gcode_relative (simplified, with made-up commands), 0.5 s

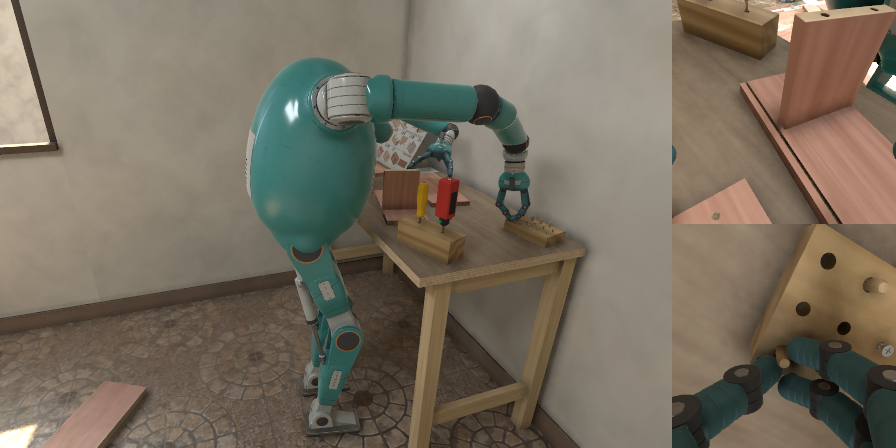R 589 -97 814, 9 -10 -99, 76 -64 13, 0, tips 0 -10 146, 12 10 147, -12 3 145. L 418 186 890, -58 -70 -42, -79 61 7, 126, tips 0 75 145, 12 -74 146, -12 -74 147. Base. Camera -177 -1192 1325, 16 90 -41, 98 -17 1

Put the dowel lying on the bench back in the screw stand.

T1 G91 G1 X0.0 Y0.0 Z0.0 A0.0 B0.0 C0.0 S17.1
T1 M100 (thumb) 0.0 -7.9 -0.6
T1 M100 (index) 0.0 4.3 -0.7
T1 M100 (middle) 0.0 8.6 1.0
